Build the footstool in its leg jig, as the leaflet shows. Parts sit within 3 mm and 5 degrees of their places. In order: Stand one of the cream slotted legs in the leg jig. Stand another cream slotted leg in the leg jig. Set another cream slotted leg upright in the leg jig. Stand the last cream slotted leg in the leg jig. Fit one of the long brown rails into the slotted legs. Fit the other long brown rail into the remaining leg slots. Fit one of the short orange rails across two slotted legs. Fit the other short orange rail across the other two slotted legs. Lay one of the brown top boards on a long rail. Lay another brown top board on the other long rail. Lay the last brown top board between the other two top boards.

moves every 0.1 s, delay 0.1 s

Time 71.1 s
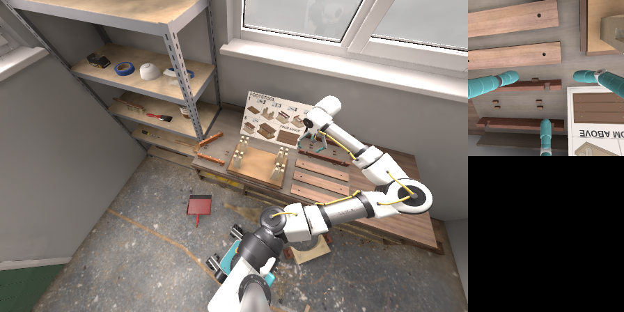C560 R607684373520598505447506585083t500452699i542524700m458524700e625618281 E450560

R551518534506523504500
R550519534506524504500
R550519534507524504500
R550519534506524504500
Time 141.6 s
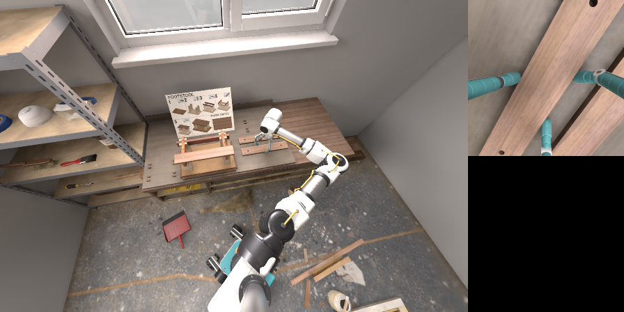C560 R550731399500600500480500598078t500455699i539524699m460524699e609660327 E450560

Rt500507500i494495499m504496500
Rt500509501i495494500m505495501
Rt500510500m506495501
Rt500512499i498493500m505494500
Rt500512498i499493500m504493499
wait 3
Re498494502
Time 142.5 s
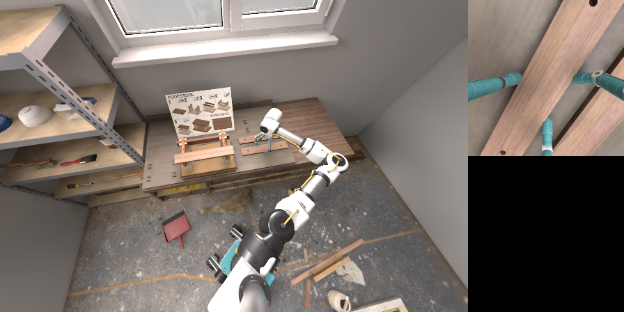C560 R550731399500600500480500598074t500457700i538523700m463523700e609660327 E450560

Re498489502
Re499483501
Re499483501
Re498483502
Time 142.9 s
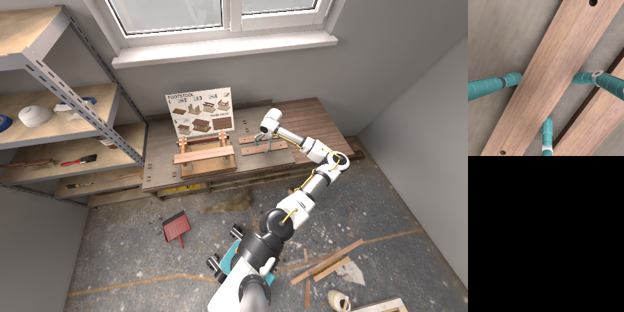C560 R550731399500600501480499598074t500457700i538523700m463524700e609657327 E450560

Re498485502
Re497484503
Re497483502
Re496483503
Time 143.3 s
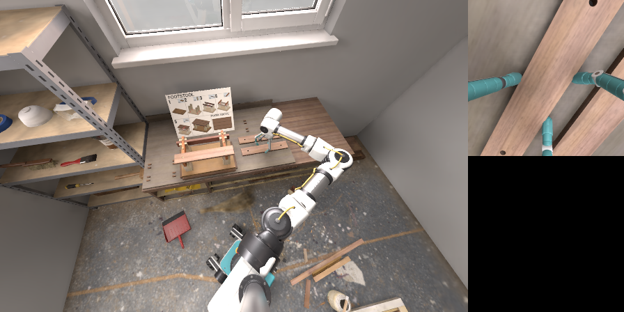C560 R550731399500600500480500598074t500457700i538523700m463524700e609652327 E450560

Re496484503
Re496485503
Re495483503
Re495481502
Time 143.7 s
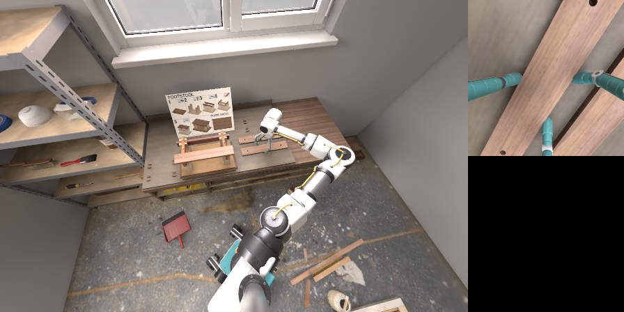C560 R550731400500600500480500598074t500457700i538523700m463524700e608647327 E450560

Re494481503
Re493480503
Re493481503
Re492480503
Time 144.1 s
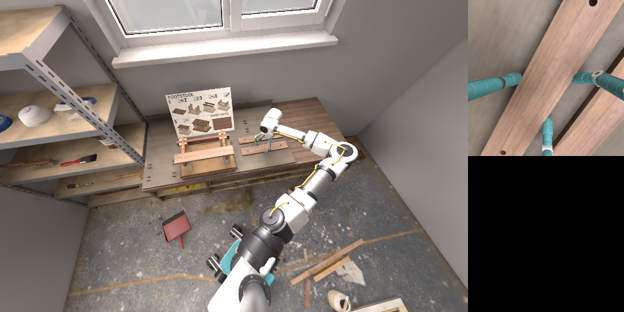C560 R550731399500600500480500598074t500457700i538523700m463524700e607640327 E450560

R500499499e491480504
Re490479504
Re489479504
Re487477504
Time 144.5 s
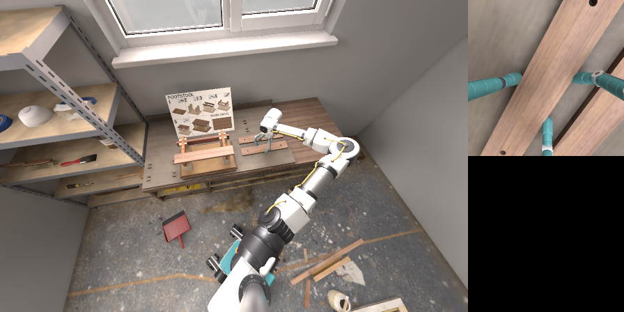C560 R550731400500600500480500598074t500457700i538523700m463524700e604633328 E450560

hold
hold
Re496497503
hold
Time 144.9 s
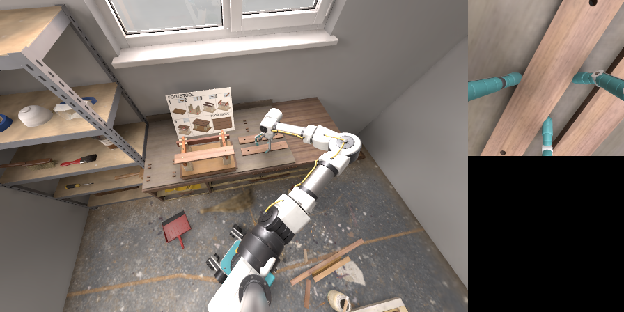C560 R550731399500600501480499598074t500457700i538523700m463524700e602626328 E450560

hold
hold
hold
R500490498
R500480498
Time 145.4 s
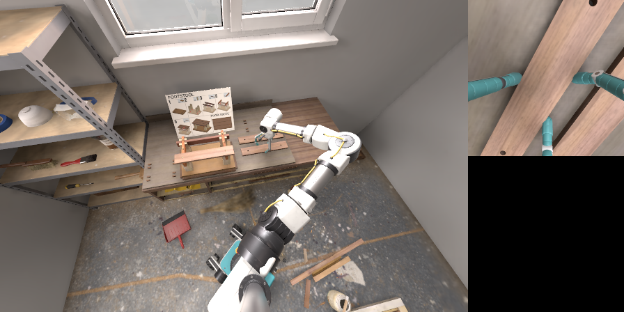C560 R550731400500600500480500598074t500457700i538523700m463524700e601625328 E450560

R499464499
R498451500
R496440502
R493432504
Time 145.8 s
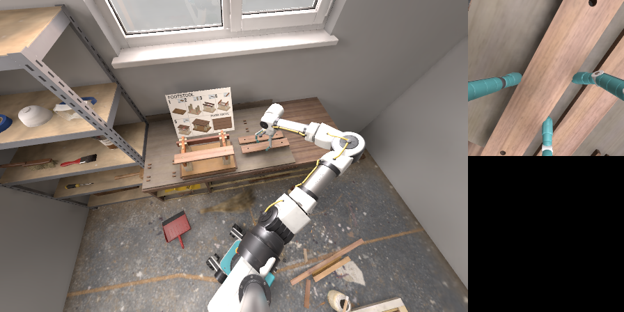C560 R550721400500600501480499598074t500457700i538523700m463524700e602623326 E450560

R489428505
R484428505499500500500
R476431505
R468435505e480504522
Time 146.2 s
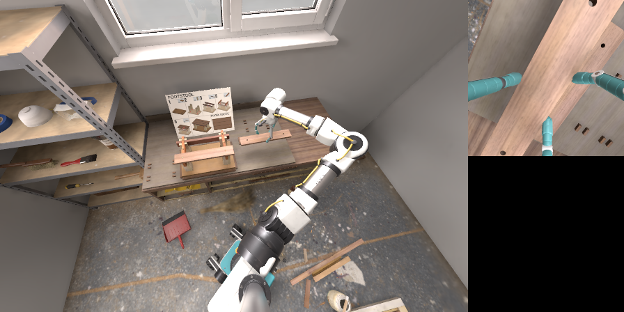C560 R546699402500600501480499598074t500457700i538523700m463524700e601620326 E450560

R457442504e473500525
R449450502e465488524
R440462499
R433472497
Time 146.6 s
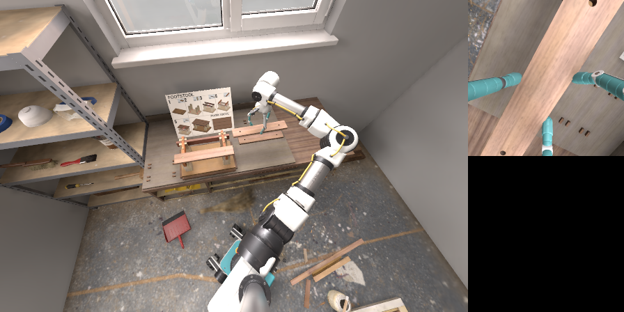C560 R533681403501600500480500598074t500457700i538523700m463524700e594620332 E450560

R428483494
R426491492
R426497490
R426500489
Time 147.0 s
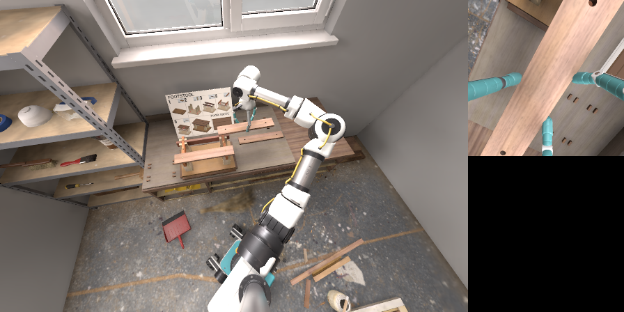C560 R511676402501600500480500598074t500457700i538523700m463524700e579609336 E450560

R427502489
R427504488
R428505488
R428506488
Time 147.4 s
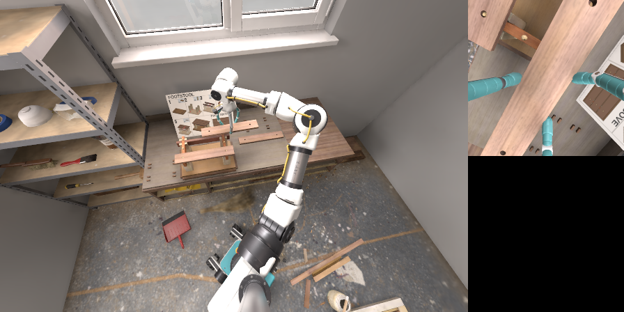C560 R488677399501600500480500598074t500457700i538523700m463524700e561601339 E450560

R428505488e443503512
R429505487e447514516
R433504488500501501500e451519516
R442504490e456522516
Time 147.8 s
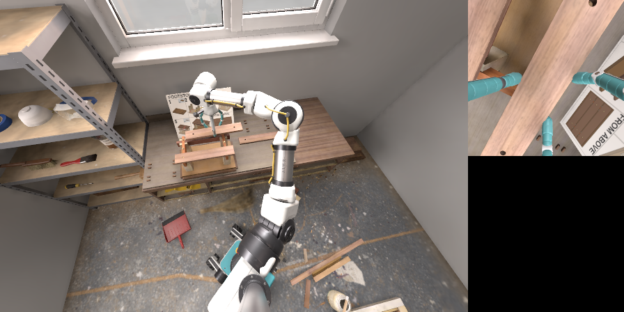C560 R465679395501600500480500598074t500457700i538523700m463524700e543600342 E450560

R456506492e467522514
R471509494e479523514
R485508496e491518510
hold
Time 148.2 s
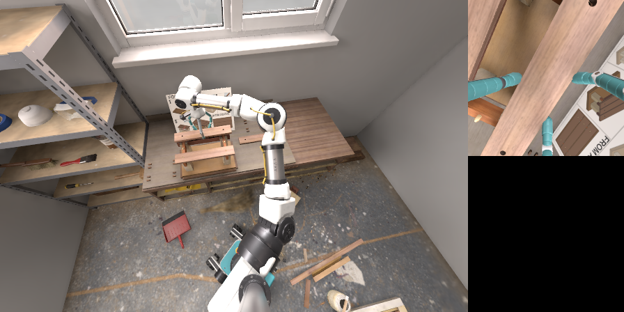C560 R452682393501600500481500598074t500457700i538523700m463524700e532606346 E450560

R499500498
hold
hold
R501500498
R501502498501500501500
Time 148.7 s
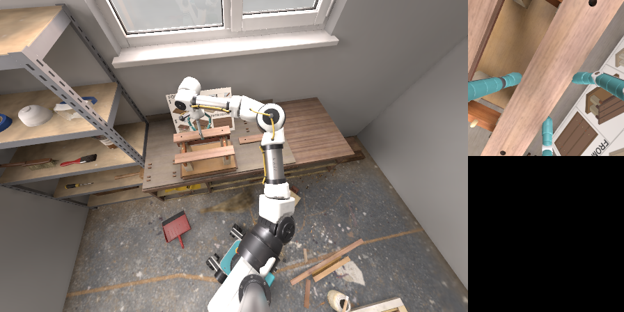C560 R451683393500600500481500598074t500457700i538523700m463524700e531608347 E450560

R501506498
R501509498
R501511498
R500512498
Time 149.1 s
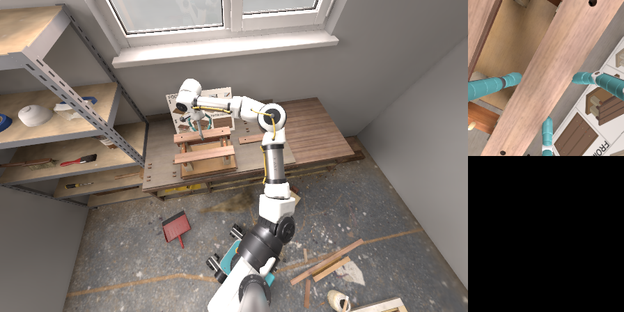C560 R451685393499600501481499598074t500457700i538523700m463524700e532609348 E450560

R500509498
hold
hold
hold
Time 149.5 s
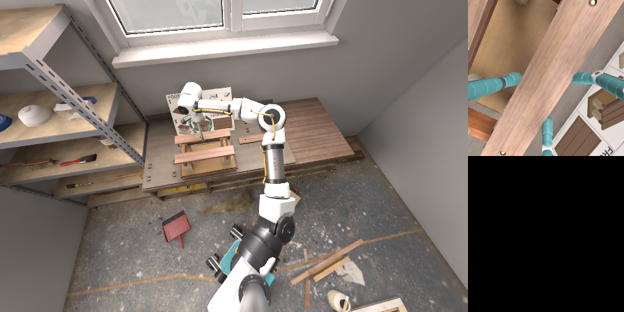C560 R451689393499600501481499598074t500457700i538523700m463524700e533610348 E450560

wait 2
Rt500483499i523513499m479512499
Rt500475499i524514499m476514499
Rt500472499i524515498m476515498
Rt500495500i507504499m492504499
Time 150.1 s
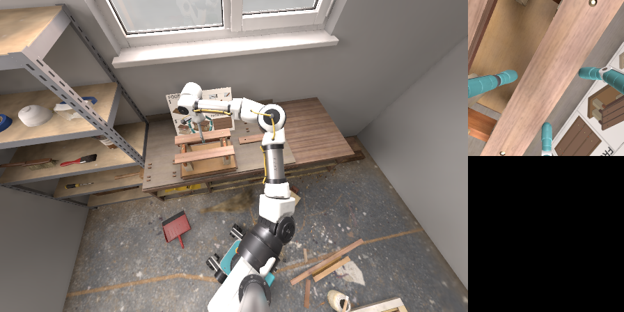C560 R451689393499600501481499598109t500443700i555532700m447532700e533610348 E450560

Rt500510500i496497500m503497500
Rt500514501i492494501m507494501
Rt500509500i493495501
Rm503497500
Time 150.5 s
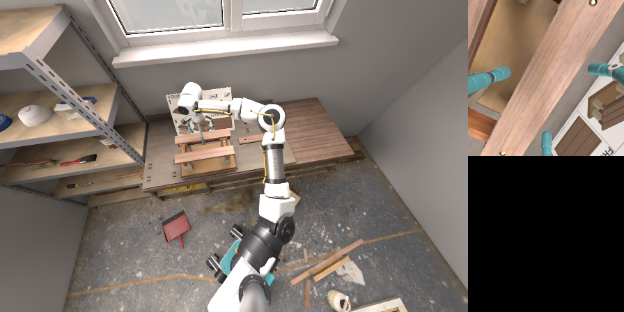C560 R451689393499600501481499598115t500442700i558534699m443534699e533610348 E450560

Ri498499500
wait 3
R504490500t500490500i501501500m499501500
R511482502
R525477506
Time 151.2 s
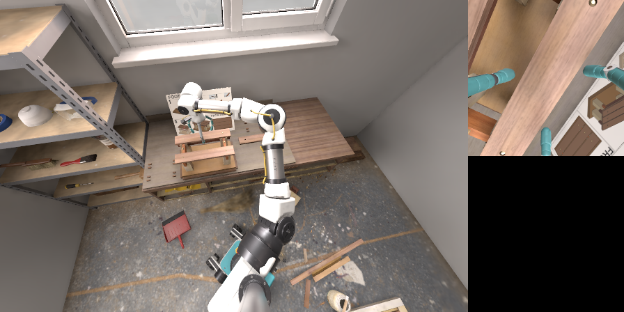C560 R451689393499600501481499598108t500444700i554531700m446531699e533610348 E450560

R540476510
R554479514
R563482516
R568487517
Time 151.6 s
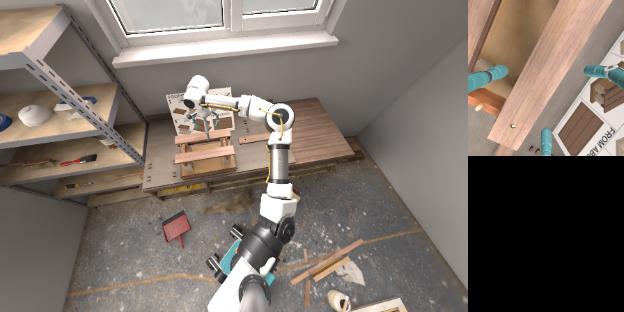C560 R461682396499600501481499598114t500436699i555532700m445532699e542609348 E450560

R570492517
R570500517
R569507516e548528500
R568516516e546533500
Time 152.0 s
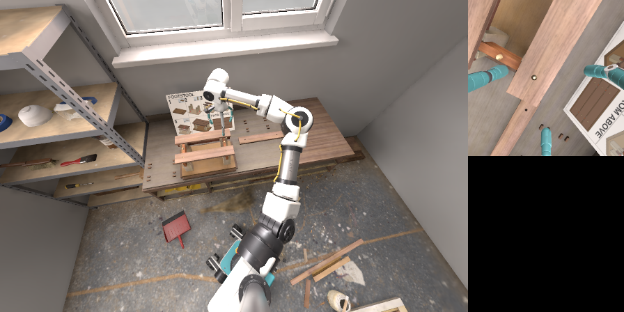C560 R482679403499600501481499598114t500436699i555532700m445532699e558613348 E450560

R566523516e543538500
R564528516500499499500e540540499
R563532516e537543498
R561534516
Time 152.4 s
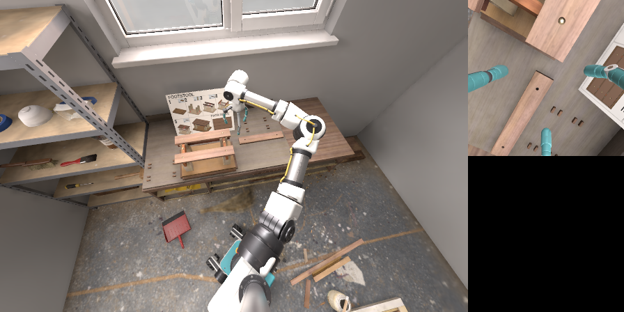C560 R503685408499600500481499598114t500436699i555532700m445532699e573624347 E450560

R561535516
R560536517
R560535517500500499500
R558535517
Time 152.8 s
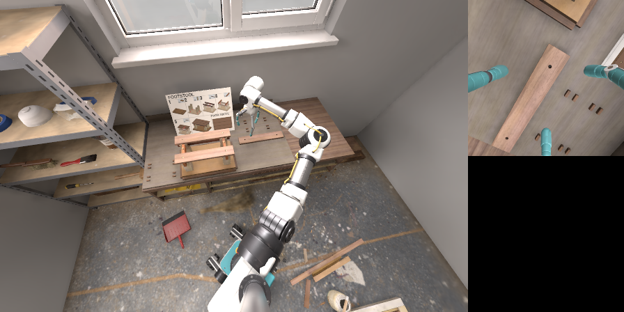C560 R523697414499600500480500598114t500436699i555532700m445532699e584639345 E450560

R554532516
R545529513
R536524509
R522515505
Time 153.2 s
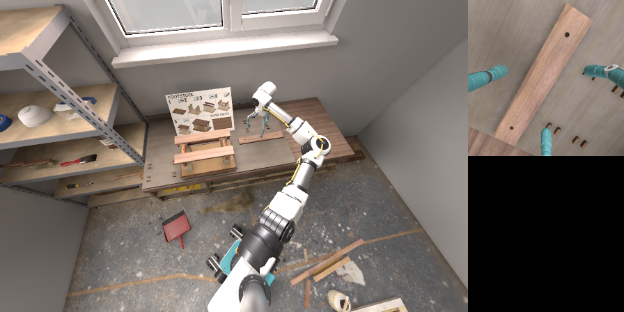C560 R540708420499600500480500598114t500436699i555532700m445532699e590651343 E450560

R512507501
R504501499
hold
hold
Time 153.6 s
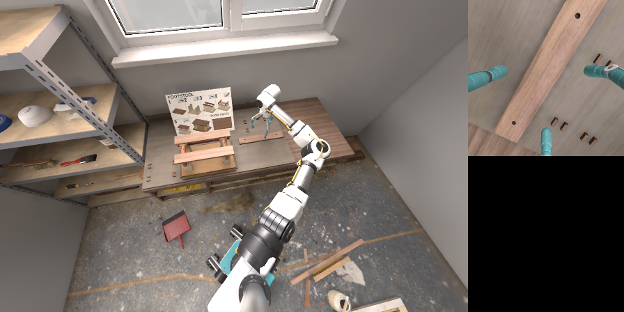C560 R545712422500600500480500598114t500436699i555532700m445532699e591655342 E450560

hold
hold
hold
R500498497
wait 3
R500511498
R500524498
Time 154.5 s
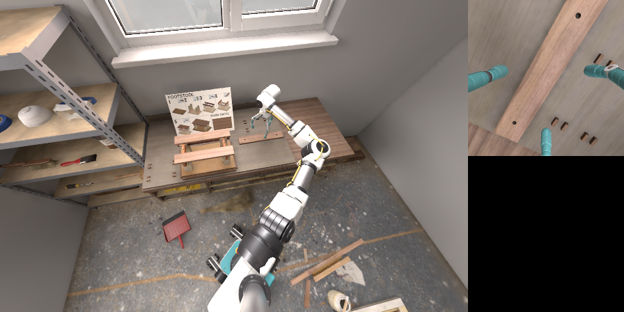C560 R545712422500600500480500598114t500436699i555532700m445532699e592655342 E450560

R500538498
R500542498
R501539497
R501532497500500500500
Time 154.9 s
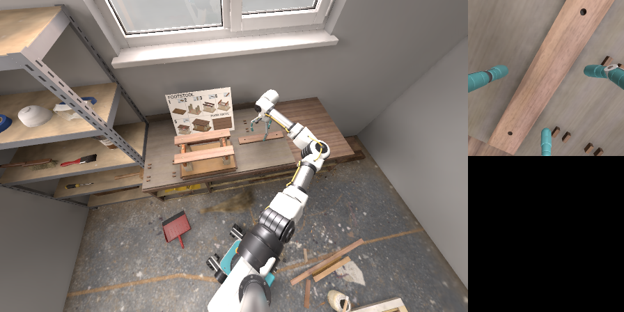C560 R545722422500600500480500598114t500436699i555532700m445532699e592658342 E450560

R501520497
hold
R500502498
hold
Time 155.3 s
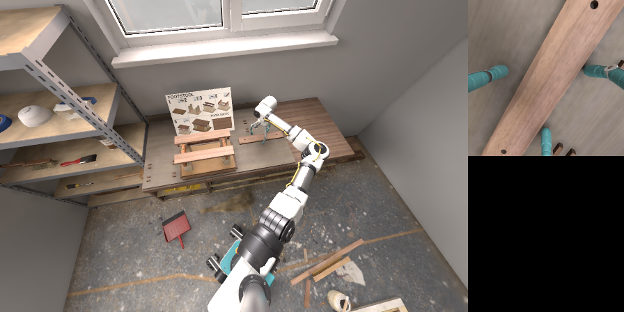C560 R545730422500600500480500598114t500436699i555532700m445532699e593659341 E450560

hold
hold
Rt500523500i485491500m514491500
hold
